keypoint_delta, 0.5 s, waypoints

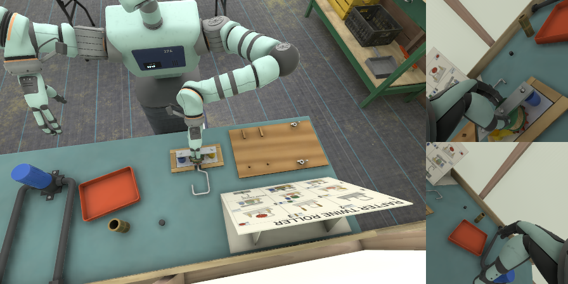R -397 450 313, 0 100 0, 16 0 -99, 81, tips 13 -10 103, 18 89 104, 3 90 105. L -51 656 310, 0 100 0, -17 0 99, 30, tips 13 -18 104, 20 -61 106, 6 -60 106. Base. Camera 1545, 2 88 47, 100 -2 0

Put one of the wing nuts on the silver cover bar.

R500500500499500500499500500 L547455498499500504501500496t500500500i500500500m500500500 B500500500
